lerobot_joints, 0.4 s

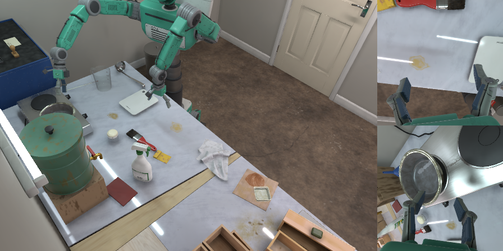R joints 117 12 8 61 4 -33 52, 749 -316 206, 42 20 -89, -80 -38 -47, 63. L joints 133 -2 13 102 -15 -33 22, 507 197 168, 0 0 -100, 0 -100 0, 116. Torso joints 332. Base. Camera 1589 906 1330, -63 -29 -72, -47 88 5
{"right_j1.pos": 117.1, "right_j2.pos": 11.8, "right_j3.pos": 8.5, "right_j4.pos": 60.8, "right_j5.pos": 4.2, "right_j6.pos": -32.7, "right_j7.pos": 52.3, "right_grip.pos": 54, "left_j1.pos": 133.5, "left_j2.pos": -1.9, "left_j3.pos": 12.7, "left_j4.pos": 101.5, "left_j5.pos": -14.7, "left_j6.pos": -33.2, "left_j7.pos": 22.5, "left_grip.pos": 100, "t1.pos": 332.1, "forward.pos": 0.0, "left.pos": 0.0, "turn_left.pos": 0.0}

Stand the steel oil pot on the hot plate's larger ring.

{"right_j1.pos": 121.9, "right_j2.pos": 12.2, "right_j3.pos": 7.3, "right_j4.pos": 64.1, "right_j5.pos": 3.9, "right_j6.pos": -34.7, "right_j7.pos": 52.9, "right_grip.pos": 100, "left_j1.pos": 133.5, "left_j2.pos": -1.9, "left_j3.pos": 12.7, "left_j4.pos": 101.5, "left_j5.pos": -14.7, "left_j6.pos": -33.2, "left_j7.pos": 22.5, "left_grip.pos": 100, "t1.pos": 332.1, "forward.pos": -0.1, "left.pos": 0.2, "turn_left.pos": 0.0}
